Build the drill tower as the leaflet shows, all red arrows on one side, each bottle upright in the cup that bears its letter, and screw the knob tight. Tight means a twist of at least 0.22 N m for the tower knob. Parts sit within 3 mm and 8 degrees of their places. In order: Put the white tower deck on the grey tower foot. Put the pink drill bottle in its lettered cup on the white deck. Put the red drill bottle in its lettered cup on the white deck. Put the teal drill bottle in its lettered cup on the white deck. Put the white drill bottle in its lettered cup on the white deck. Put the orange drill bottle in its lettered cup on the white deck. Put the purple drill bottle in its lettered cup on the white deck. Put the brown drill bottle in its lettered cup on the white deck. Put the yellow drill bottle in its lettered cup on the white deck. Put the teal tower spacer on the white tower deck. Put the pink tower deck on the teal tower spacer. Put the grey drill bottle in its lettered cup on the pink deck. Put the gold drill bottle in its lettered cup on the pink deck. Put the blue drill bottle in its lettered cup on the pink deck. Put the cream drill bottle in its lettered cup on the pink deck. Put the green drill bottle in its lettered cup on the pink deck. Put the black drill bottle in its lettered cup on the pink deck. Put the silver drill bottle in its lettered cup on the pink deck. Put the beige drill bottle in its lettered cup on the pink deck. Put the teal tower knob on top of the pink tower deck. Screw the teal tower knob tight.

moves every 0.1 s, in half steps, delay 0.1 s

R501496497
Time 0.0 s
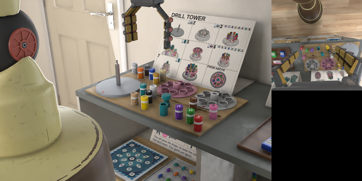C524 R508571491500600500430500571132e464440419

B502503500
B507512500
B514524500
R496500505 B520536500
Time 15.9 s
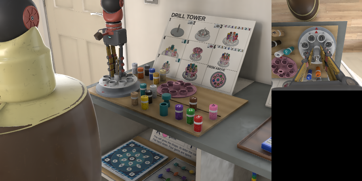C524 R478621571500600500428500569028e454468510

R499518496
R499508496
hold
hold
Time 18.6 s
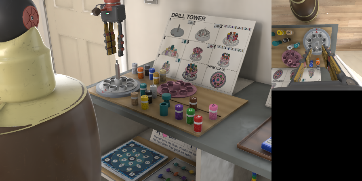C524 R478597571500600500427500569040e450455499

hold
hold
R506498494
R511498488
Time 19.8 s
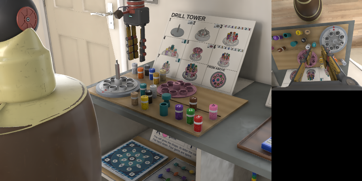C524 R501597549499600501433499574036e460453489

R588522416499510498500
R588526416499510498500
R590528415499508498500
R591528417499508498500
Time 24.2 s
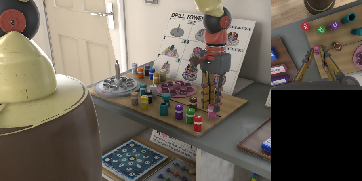C524 R560625497500600500449500586025e501473471

hold
hold
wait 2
R497488499
R494476502
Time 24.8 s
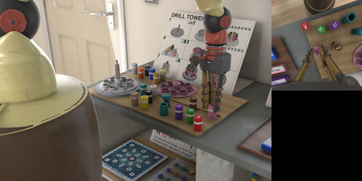C524 R560625497500600500449500586025e501473471

R483452511
R469432521500502500500
R448420540
R427424557500502500500
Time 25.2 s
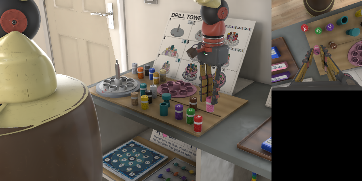C524 R557617499500600500449500586025e496467471

R412448569
R403472578501502502500
R400490580499504503500
R400494580
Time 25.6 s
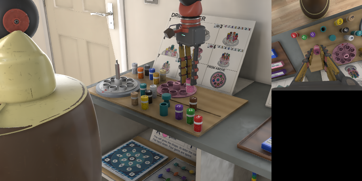C524 R540606512501600500450501587025e482458475

R399498578501502502500
R397498577
R399498576501502502500
R400498577501504502500
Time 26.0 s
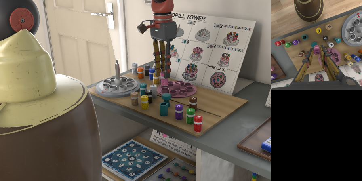C524 R520605529501600499452501588025e472455483

R400500577
R401498579502504503500
R405498574
R412498569
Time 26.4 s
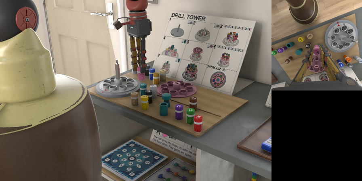C524 R499605546501600499454501589025e462455491

R428500554503502501500
R449498539
R470498520
R487498509
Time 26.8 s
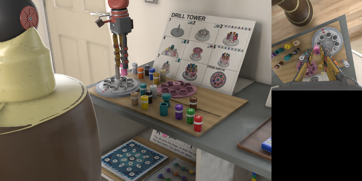C524 R484606558501600500455501590025e455456497

hold
hold
hold
hold
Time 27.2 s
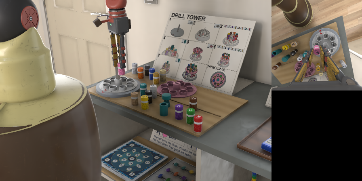C524 R482606559500600500455500589025e454457497

hold
hold
R501496494
hold
R501496494
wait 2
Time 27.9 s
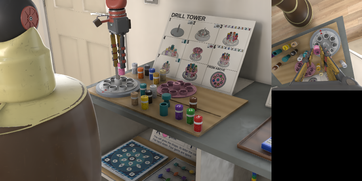C524 R482606559500600500455500590025e454456497

R502506499
R502516499
R501534497
R499544498
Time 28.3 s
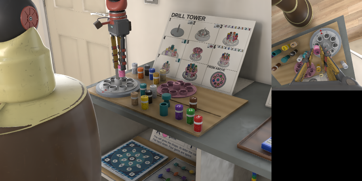C524 R483608559500600500455500590025e455458498

R499548498
R500540500
R501530497
R499520496
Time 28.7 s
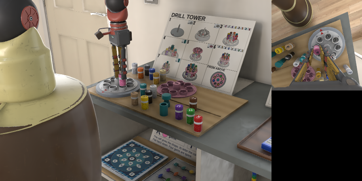C524 R483618559500600500455500590025e457463503

R499512496
R499506496
R501502497
hold
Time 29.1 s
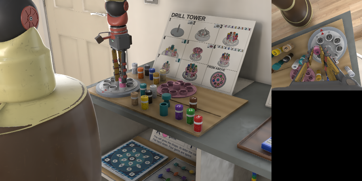C524 R482621559500600500455500589025e458466505

hold
R501498497500500500515
R501498497500500500511
hold
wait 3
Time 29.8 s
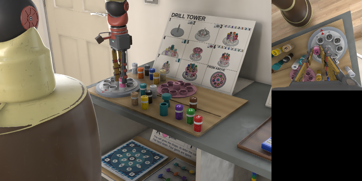C524 R483621559500600500455500590031e458466505

hold
hold
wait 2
R501492497
R501486497
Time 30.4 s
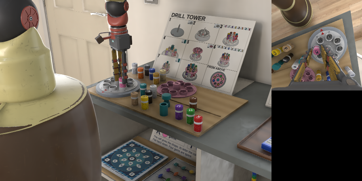C524 R483621559500600500455500589036e458466505

R501470497
R501460494
R507460486
R516470474
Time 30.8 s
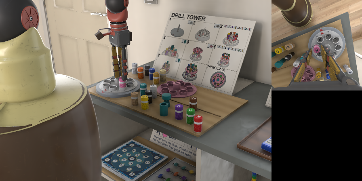C524 R483616559500600500455500589036e457463502

R531482457498502501500
R545490438498504501500
R559496419500504500500
R566496409
